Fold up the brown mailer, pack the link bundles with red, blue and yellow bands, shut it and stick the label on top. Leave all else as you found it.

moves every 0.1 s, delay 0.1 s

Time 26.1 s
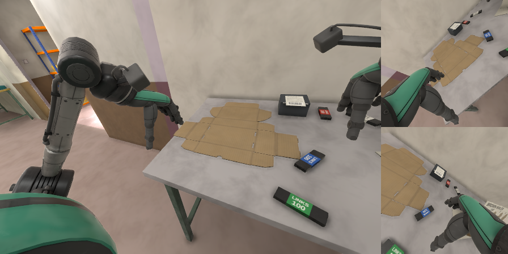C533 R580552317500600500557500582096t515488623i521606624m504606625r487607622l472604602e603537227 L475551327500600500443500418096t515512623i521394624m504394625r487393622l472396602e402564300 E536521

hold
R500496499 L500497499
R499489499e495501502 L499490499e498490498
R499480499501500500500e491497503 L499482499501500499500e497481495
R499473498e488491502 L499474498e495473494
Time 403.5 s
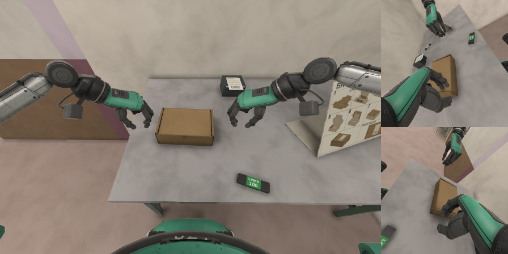C551 R542589324500600500406500534024t515528624i524566625m507566625r490540566l479539560e622532258 L457589323500600500406500466024t515472624i524434626m506434625r490460566l479461559e381556255 E500546

hold
hold
R495496519507509505500
R490492538514518510500
R491488549518522512500
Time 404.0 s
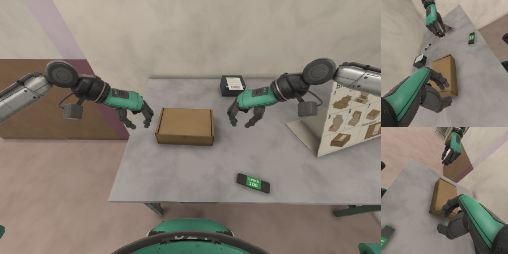C551 R541588329497600506409494541024t515528624i524566625m507566625r490540566l479539560e622533258 L457589323500600500406500466024t515472624i524434626m506434625r490460566l479461559e381556255 E500546

R494486549519522512500
R499485548519522512500
R503484545519522513500
R507483543519522513500e498519502
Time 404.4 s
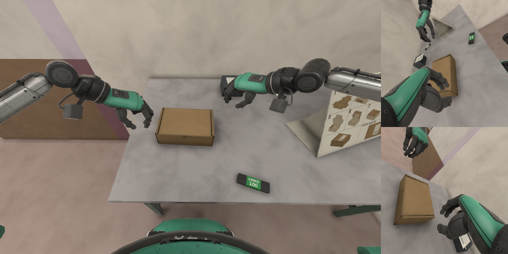C551 R539583349487594533428468562024t515528624i524566625m507566625r490540566l479539560e621535260 L457589323500600500406500466024t515472624i524434626m506434625r490460566l479461559e381556255 E500546

R511484542519522513500e496530502
R517487541519523514500
R522490540519523514500
R525498538519523513500
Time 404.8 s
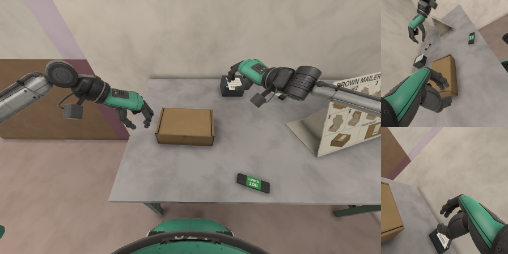C551 R543577365485582556452445568024t515528624i524566625m507566625r490540566l479539560e620544261 L457589323500600500406500466024t515472624i524434626m506434625r490460566l479461559e381556255 E500546

R529507538519524513500
R530522536517522512500
R530535534515519511500e469553503
R524547531512515508500e465547505
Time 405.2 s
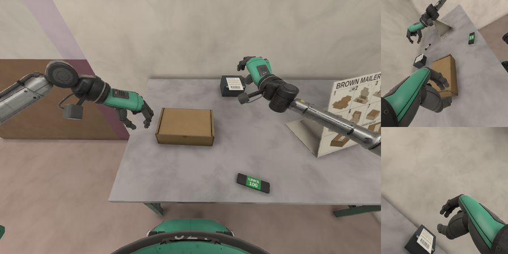C551 R553579381493563577484423562024t515528624i524566625m507566625r490540566l479539560e613563262 L457589323500600500406500466024t515472624i524434626m506434625r490460566l479461559e381556255 E500546

R516552526508510505500e464539507
R508538516504505503500
R503517506502502501500
hold
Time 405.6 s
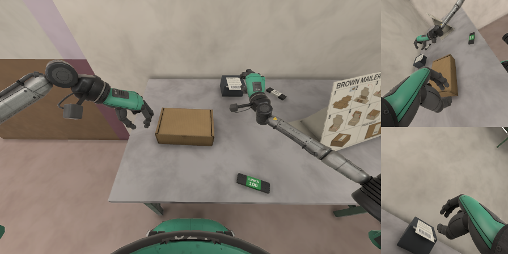C551 R561597392499553585500415553024t515528625i524566625m507566625r490540566l479539560e600579264 L457589323500600500406500466024t515472624i524434626m506434625r490460566l479461559e381556255 E500546

hold
R500519504
R500537508
R499545511
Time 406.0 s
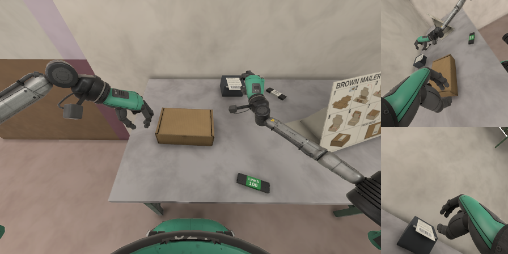C551 R561602393500553585500415553024t515528625i524566625m507566625r490540566l479539560e596581265 L457589323500600500406500466024t515472624i524434626m506434625r490460566l479461559e381556255 E500546

R500537513
R500526515
R500514517500501500500
R500505517
